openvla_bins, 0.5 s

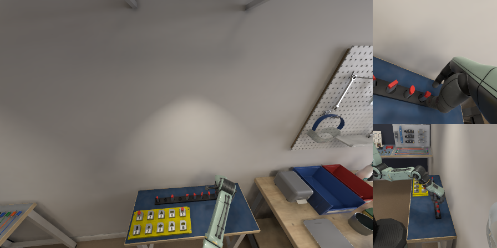R 211 455 860, 0 86 52, 19 -51 84, 14, tips 19 33 149, 20 80 150, 8 52 89, -14 48 80. Base. Head -5 31. Camera 921, 0 -85 -52

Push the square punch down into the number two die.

134 130 132 128 123 126 32 128 128 128 128 128 128 128 128 128 128 128 128 128 128 128 128 128
